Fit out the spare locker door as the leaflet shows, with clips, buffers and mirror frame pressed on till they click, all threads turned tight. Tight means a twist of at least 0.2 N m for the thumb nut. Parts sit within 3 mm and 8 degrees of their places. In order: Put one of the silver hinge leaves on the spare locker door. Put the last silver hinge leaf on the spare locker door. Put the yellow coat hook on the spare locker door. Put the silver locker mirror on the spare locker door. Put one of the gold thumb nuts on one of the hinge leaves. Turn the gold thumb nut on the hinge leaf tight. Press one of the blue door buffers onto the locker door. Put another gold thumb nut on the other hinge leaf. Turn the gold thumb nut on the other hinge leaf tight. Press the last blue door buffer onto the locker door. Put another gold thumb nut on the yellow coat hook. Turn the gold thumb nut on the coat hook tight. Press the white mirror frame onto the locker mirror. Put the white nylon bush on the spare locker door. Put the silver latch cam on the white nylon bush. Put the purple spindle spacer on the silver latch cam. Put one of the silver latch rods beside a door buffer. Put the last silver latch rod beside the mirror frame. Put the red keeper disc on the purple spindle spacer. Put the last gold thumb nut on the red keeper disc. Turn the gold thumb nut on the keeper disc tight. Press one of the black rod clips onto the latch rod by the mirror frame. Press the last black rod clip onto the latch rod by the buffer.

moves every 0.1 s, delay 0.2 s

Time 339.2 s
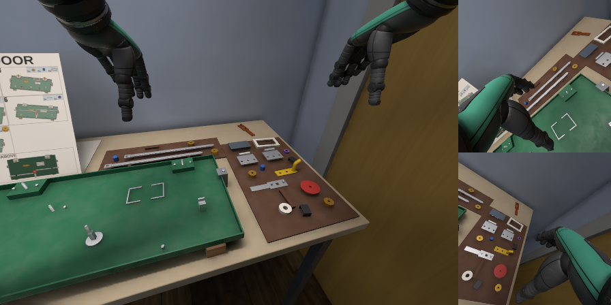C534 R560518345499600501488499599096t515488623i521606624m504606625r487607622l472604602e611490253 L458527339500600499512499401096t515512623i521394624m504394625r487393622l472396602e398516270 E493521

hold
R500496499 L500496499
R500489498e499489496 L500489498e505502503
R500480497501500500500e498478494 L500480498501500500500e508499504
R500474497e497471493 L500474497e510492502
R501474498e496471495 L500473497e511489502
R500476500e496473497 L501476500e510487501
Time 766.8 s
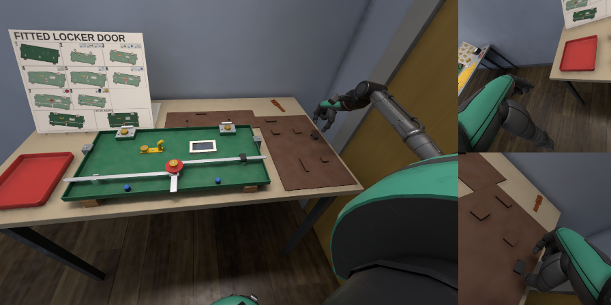C545 R597605409499600500474500597024t515520624i515574625m507544574r490541566l479539559e602557302 L369556261500600500576500435096t515512623i521394624m504394625r487393622l472396602e396520160 E470540

hold
hold
R500506500
R501512500
R501516500500499500500
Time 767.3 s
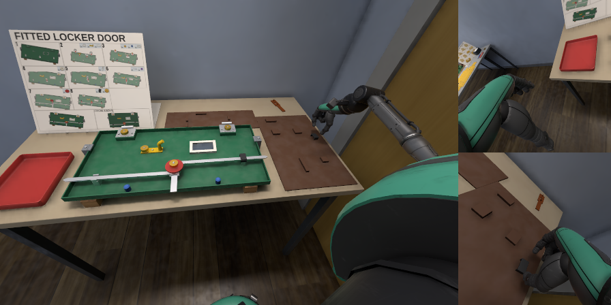C545 R597607409499600501474499596024t515520624i515574625m507544574r490541566l479539559e601559302 L369556261500600500576500435096t515512623i521394624m504394625r487393622l472396602e396520160 E470540

R501517500
R500514500
R500511499
R500506500
hold
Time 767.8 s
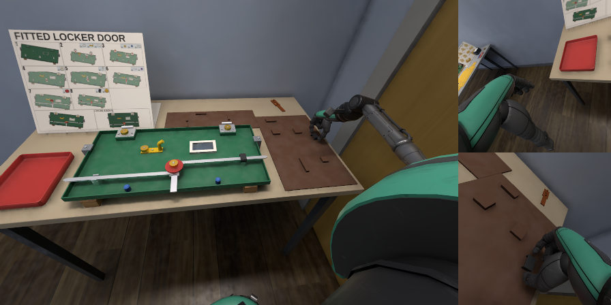C545 R597615409499600500473499596024t515520624i515574625m507544574r490541566l479539559e599562303 L369556261500600500576500435096t515512623i521394624m504394625r487393622l472396602e396520160 E470540

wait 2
Rt500505500i500496500
hold
Ri500496500
Rt500503500i500496500
Rt500503500i500496500
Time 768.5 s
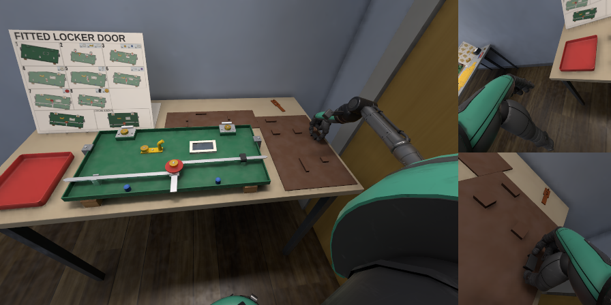C545 R597616409499600501473499596020t515523624i515571625m507544574r490541566l479539559e599562303 L369556261500600500576500435096t515512623i521394624m504394625r487393622l472396602e396520160 E470540

Rt500503500i500496500
Rt500503500i500496500
Ri500497499
Rt501511497i501489497m500500498r500500498l500501498
Rt502520494i503481494m500500497r500500497l500500497
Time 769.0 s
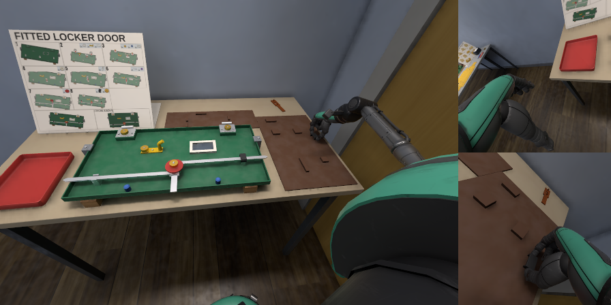C545 R597616409499600501473499596014t515526624i515567626m507544574r490541566l479539559e599562303 L369556261500600500576500435096t515512623i521394624m504394625r487393622l472396602e396520160 E470540

Rt502522493i503480493m500500497l501500497
Rt502522493i503479493m500500497r500500497l501501498
Rm500500497r500500497l501501498
Rm500500497l500500498
Rm500500497r499500497l500500498
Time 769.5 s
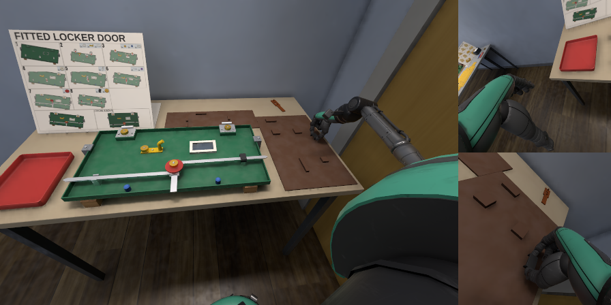C545 R597616409499600501473499596012t515528624i515566625m507544570r491541562l479540556e599562303 L369556261500600500576500435096t515512623i521394624m504394625r487393622l472396602e396520160 E470540

R500495500
R500486500m500500497r500501497l500501498
R500473500
R500461499m500500497l500501498
R495455498500501500500m500501498r499501499
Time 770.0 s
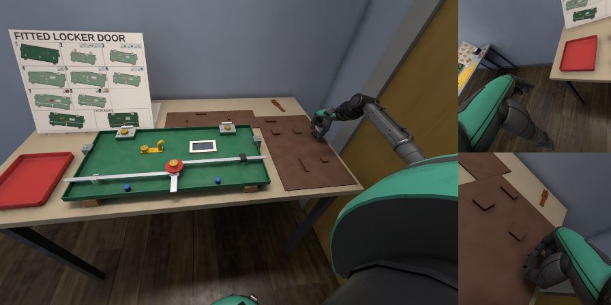C545 R597612409499600501473499596012t515528624i515566625m507544565r490541558l479540552e599562302 L369556261500600500576500435096t515512623i521394624m504394625r487393622l472396602e396520160 E470540

R486454494
R474464490499501500500
R461480485
R452492482e506502490
R450498481500501501500
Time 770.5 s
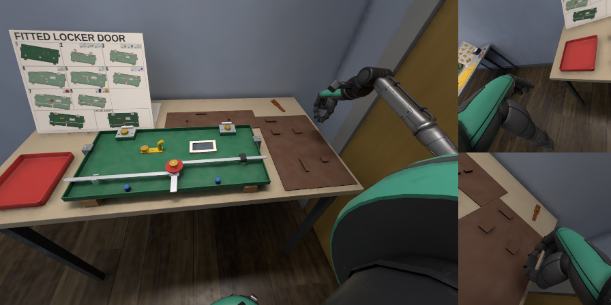C545 R589591406500600501474499597012t515528624i515566625m507545563r490542556l478541551e605554300 L369556261500600500576500435096t515512623i521394624m504394625r487393622l472396602e396520160 E470540

R450500480
R450500480
R450500481499501500500
R450500481
R450500481
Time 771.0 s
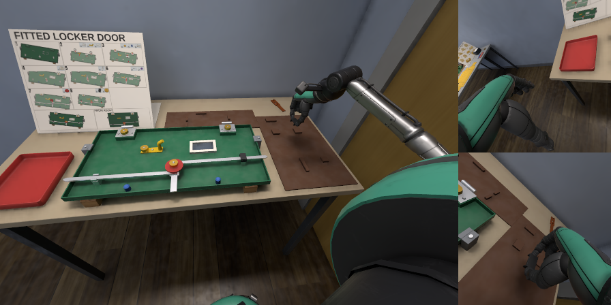C545 R562590395500600501476499597012t515528624i515566625m507545563r490542556l478541551e606557297 L369556261500600500576500435096t515512623i521394624m504394625r487393622l472396602e396520160 E470540

R450500481500501501500
R450499481
R450500481
R450500481500501500500
R449500481
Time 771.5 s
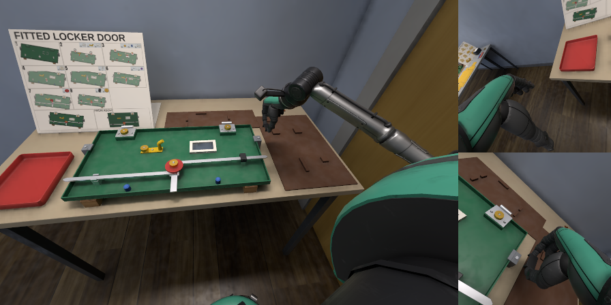C545 R535590385500600501478499597012t515528624i515566625m507545563r490542556l478541551e602557302 L369556261500600500576500435096t515512623i521394624m504394625r487393622l472396602e396520160 E470540

R449499481
R450499481500500501500
R450500481500501501500
R450500480t501521493i504479493r500501499l500501500
R450500481
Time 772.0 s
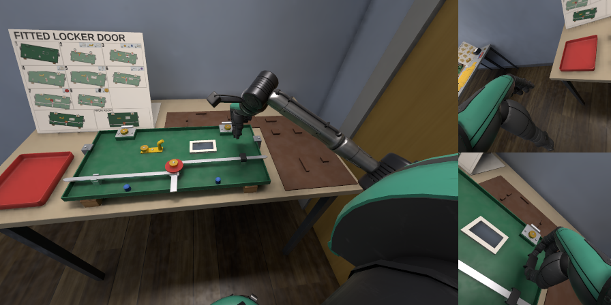C545 R507590374499600501479499598012t515528624i515566625m507545563r490542556l478541551e587568310 L369556261500600500576500435096t515512623i521394624m504394625r487393622l472396602e396520160 E470540

R450500481500501500500
R450500481
R450500481500501500500
R450499481e456501505
R450499481e456499504
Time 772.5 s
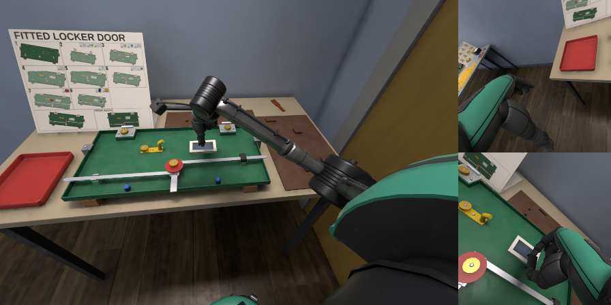C545 R480590364499600500481499598012t513528624i517566625m507545563r490543556l478542551e563575316 L369556261500600500576500435096t515512623i521394624m504394625r487393622l472396602e396520160 E470540

R451500481500501500500e455498501
R450501481t504521494
R450499481501501501500
R450499480e458488497
R450499480500501501500e459482499
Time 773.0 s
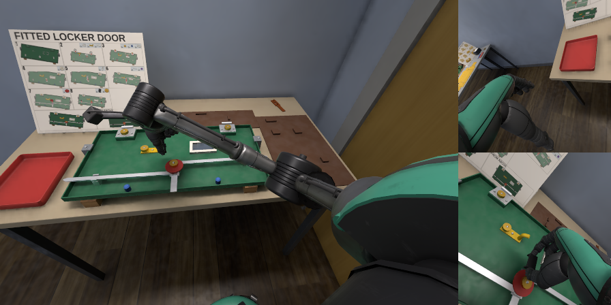C545 R453590354500600500482500598012t514528624i517566625m507545563r490543556l478542551e538575317 L369556261500600500576500435096t515512623i521394624m504394625r487393622l472396602e396520160 E470540

R451499481e457483493
R451500481e455485487
R450500481500501501500e457479486
R452505482t504521493e461473489
R457511483e466471490
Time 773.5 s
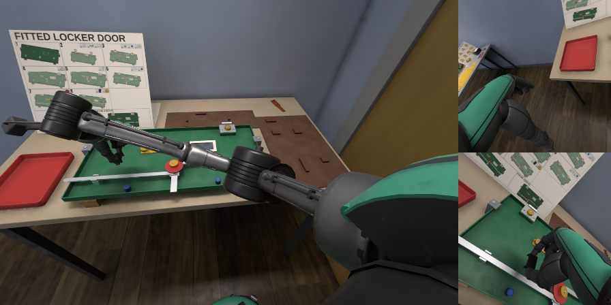C545 R425590343499600500484500599012t514528624i517566625m507545563r490543556l478542551e515567313 L369557261500600500576500435096t515512623i521394624m504394625r487393622l472396602e396520160 E470540

R470518488501501501500e476479491
R485522495e489490495
R496518499e497497500
R501509501
R501501501
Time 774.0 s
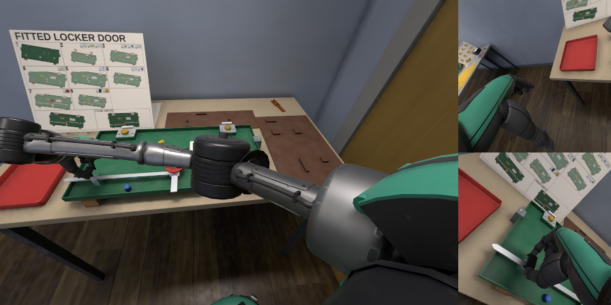C545 R409599337499600501486499599012t515528624i517566625m507545563r490543556l478542551e499556308 L369557261500600500576500435096t515512623i521394624m504394625r487393622l472396602e396520160 E470540

hold
hold
R500502499499503499500
R500504500499506498500
R500504500e494493497
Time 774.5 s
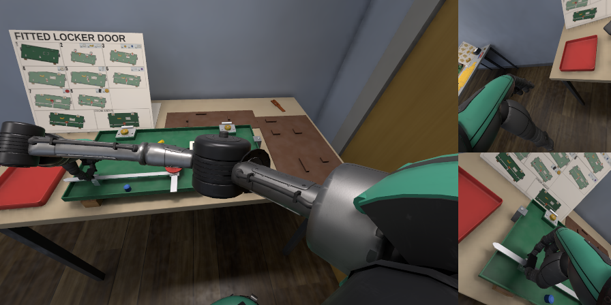C545 R409600337499600501486499599012t515528624i517566625m507545563r490543556l478542551e500556308 L369557261500600500576500435096t515512623i521394624m504394625r487393622l472396602e396520160 E470540

R500503500e497493502
R501503500e500496503
R501503500t504521493i502479493e500498502
hold
hold
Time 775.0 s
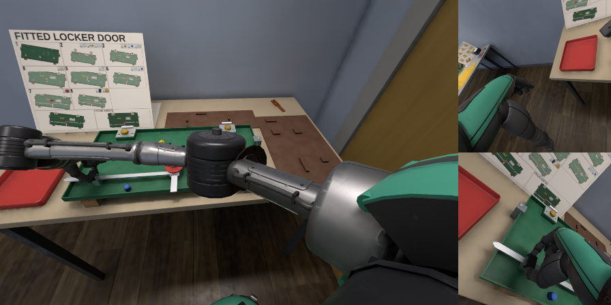C545 R409602337500600500491500600012t515528624i517566625m507545563r490543556l478542551e497553307 L369557261500600500576500435096t515512623i521394624m504394625r487393622l472396602e396520160 E470540

hold
R500501499
R500502499
R500503500e499496501
R500503500e499494502
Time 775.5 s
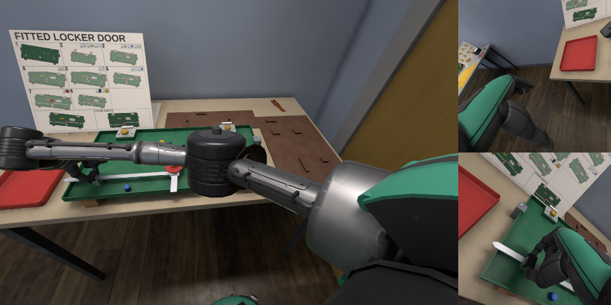C545 R409603337500600500491500600012t517529624i516566625m507545563r490543556l478542551e497553307 L369557261500600500576500435096t515512623i521394624m504394625r487393622l472396602e396520160 E470540

R501502500e499495503
R501502500e499498502
R500503500e499497501
R499503500e498496500
R500503500e499499500
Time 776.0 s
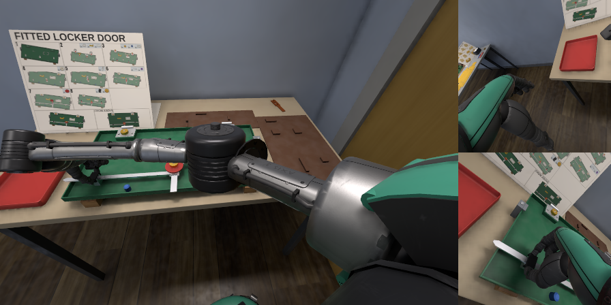C545 R409604337500600500491500600012t517529624i516566625m507545563r490543556l478542551e497551308 L369556261500600500576500435096t515512623i521394624m504394625r487393622l472396602e396520160 E470540

R500504500e499501500
R499505500
R499506500
R500508500t502520493
R500509500
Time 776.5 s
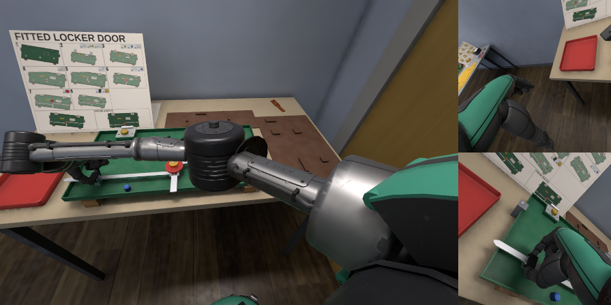C545 R409605337500600500491500600012t516529624i516566625m507545563r490543556l478542551e497550309 L369556261500600500576500435096t515512623i521394624m504394625r487393622l472396602e395520160 E470540

R500510500
R500510500
R499510500
hold
R500510499499500499500
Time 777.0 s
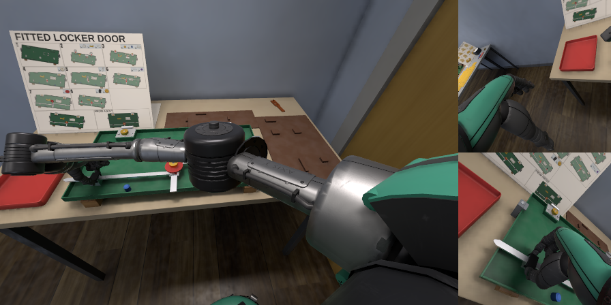C544 R409605337500600501491499600012t516529623i515566625m507545563r490543556l478542551e497550309 L369556261500600500576500435096t515512623i521394624m504394625r487393622l472396602e395520160 E470540

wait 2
R499509500t501511497i502489497
Rt501500500i500499500
R500508500t500499500i500501500
R500504500t500499500i500501500
R500496500t500498500i500501500
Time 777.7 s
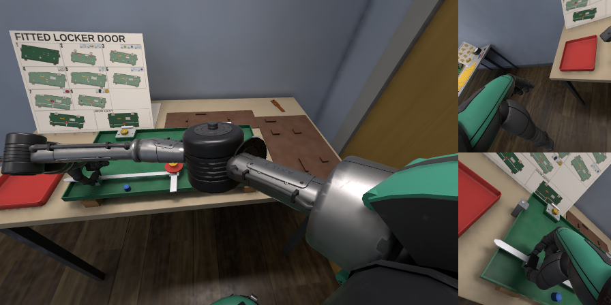C545 R409606337500600500491500600013t515528623i516567625m507545563r490543556l478542551e496551308 L369556261500600500576500435096t515512623i521394624m504394625r487393622l472396602e395520160 E470540

R501490499t500498500i500502500
R501484499t500497500i500503500e500489505
R500479500t500498500i500502500e500483506
R500476501m500500501r500500501e500484505
R500476500t500499500m500499505r500499502l500500503e500487504
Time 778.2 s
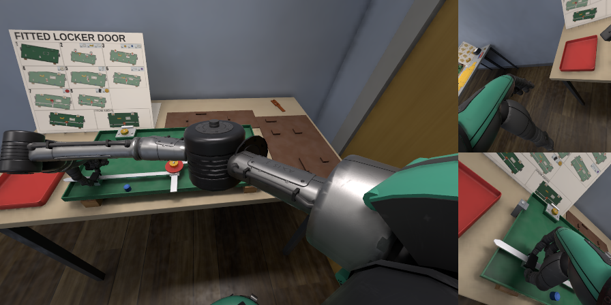C545 R409603336500600500491500600018t515525623i515570625m507545563r490543556l478542551e497549309 L369556261500600500576500435096t515512623i521394624m504394625r487393622l472396602e396520160 E470540

R500485500t500498501i500501500m500498507r500498506l501498505
R500494500m500499507r500499504l501497506
Rm499500506l500499503
Rr500498503l500500502
R501499499t500497500i500503500r500498503l501499502
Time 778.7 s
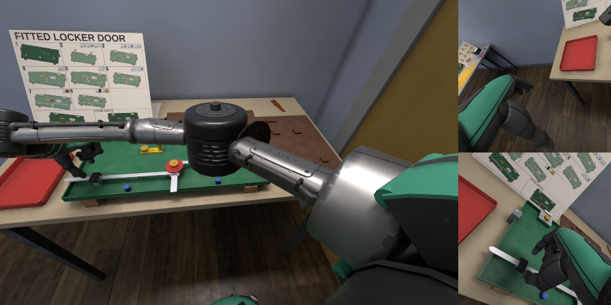C545 R409594337501600500491500600021t515522624i515572625m507543570r490541561l478540556e497543311 L369557261500600500576500435096t515512623i521394624m504394625r487393622l472396602e396520160 E470540

R504489496t500492500i500508500m500500501r500499503l501499503
R508478493t500486500i500513500l500500501e507487510
R511469490t500486500i500514500m500500501r500501501l500500501e509478513
R513464488r500501501e509471512
R513463487e509473510
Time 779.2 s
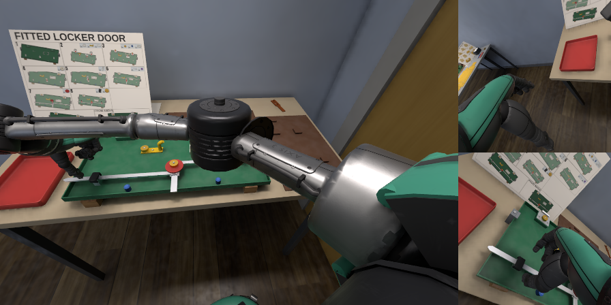C545 R411590335500600500491500600033t515514625i515580625m506544574r490539565l479539559e499541313 L369557261500600500576500435096t515512623i521394624m504394625r487393622l472396602e396520160 E470540

R512465487e508475507
R510473490e507478505
R507480493e503482502
R504490496
hold
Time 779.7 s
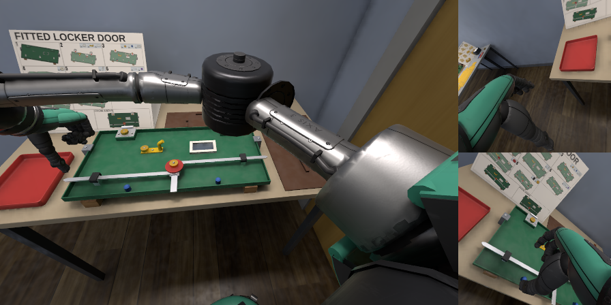C545 R417572329500600500490500600047t515504624i515589625m506544574r490540566l478539560e504527318 L369556261500600500576500435096t515512623i521394624m504394625r487393622l472396602e396520160 E470540

hold
hold
hold
hold
hold
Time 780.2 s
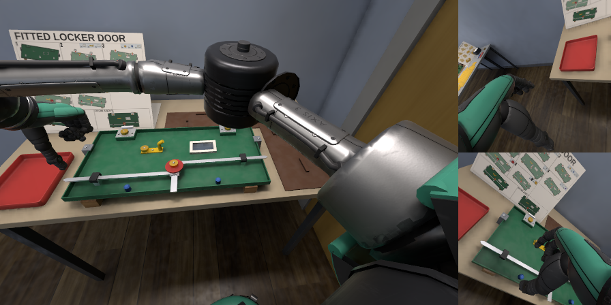C545 R418569328501600500490500600047t515504624i515589625m506544574r490540566l478539560e505525318 L369557261500600500576500435096t515512623i521394624m504394625r487393622l472396602e396520160 E470540

hold
hold
hold
hold
hold
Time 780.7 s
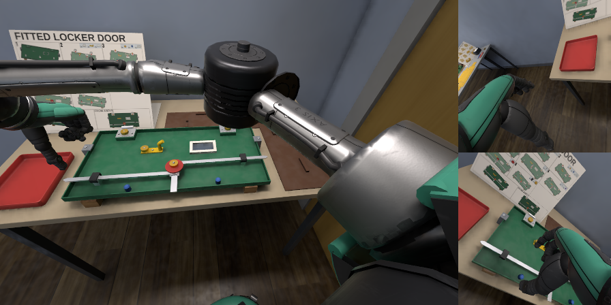C545 R418569328501600500490500600047t515504624i515589625m506544574r490540566l478539560e504525318 L369557261500600500576500435096t515512623i521394624m504394625r487393622l472396602e396520160 E470540

done
